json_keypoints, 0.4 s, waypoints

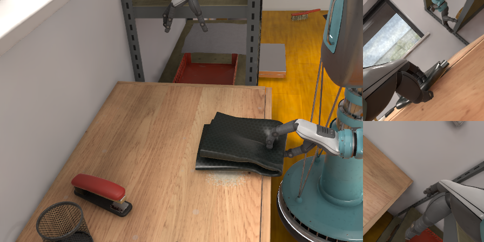R 566 42 961, 0 0 -100, 100 0 0, 96, tips 15 -12 123, 21 106 124, 4 106 125. L 284 394 810, 74 -6 -67, -67 4 -75, 28, tips 15 -24 124, 21 -67 126, 4 -67 125. Camera 333 1090 1411, 20 -78 -60, -98 -20 -8
{"right": {"points": [565.7, 41.6, 1081.4, 507.7, 41.5, 961.4, 623.7, 41.6, 961.4], "thumb": [15.0, -12.0, 123.1], "index": [21.2, 105.6, 124.3], "middle": [4.0, 106.3, 125.3]}, "left": {"points": [194.6, 400.7, 890.1, 267.9, 394.9, 792.3, 299.7, 392.8, 827.9], "thumb": [15.4, -24.4, 124.4], "index": [21.4, -66.8, 125.5], "middle": [4.2, -67.3, 125.5]}}

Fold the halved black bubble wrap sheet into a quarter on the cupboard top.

{"right": {"points": [565.8, 41.5, 1081.3, 507.8, 41.4, 961.3, 623.8, 41.5, 961.3]}, "left": {"points": [198.0, 400.5, 894.8, 276.1, 394.4, 802.4, 298.2, 392.9, 827.2], "thumb": [15.5, -31.5, 124.5], "index": [21.4, -57.8, 125.6], "middle": [4.3, -59.4, 125.5]}}
